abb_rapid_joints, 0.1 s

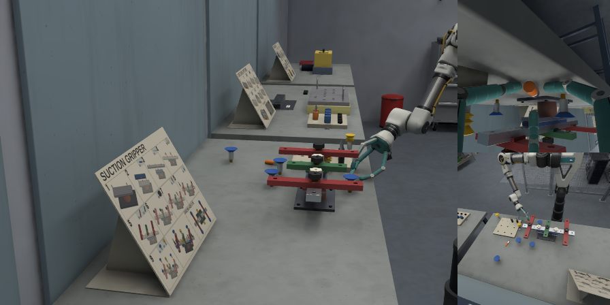R joints 78 99 -143 121 32 21 -52, 339 -315 21, 55 66 -52, -50 75 43, 41, tips 0 -26 199, 20 12 200, -27 16 199. Torso joints 442. Base. Camera 455 1519 603, 17 -95 -27, -98 -18 0
MoveAbsJ [77.9,99.2,-143.4,121.1,31.9,21.5,-52.5], vmax, fine, tool0;
g_MoveTo 40.8;
Set_thumb [0.0,-26.2,198.8];
Set_index [19.7,11.5,199.7];
Set_middle [-27.3,15.8,199.4];
Set_torso [442.4];
Set_base [0.0,0.0,0.0];

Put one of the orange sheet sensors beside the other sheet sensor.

MoveAbsJ [73.9,102.0,-137.8,122.9,25.2,20.9,-45.8], vmax, fine, tool0;
g_MoveTo 36.7;
Set_thumb [0.0,-23.2,198.8];
Set_index [20.3,11.8,199.8];
Set_middle [-23.3,13.8,199.4];
Set_base [0.1,0.0,0.0];
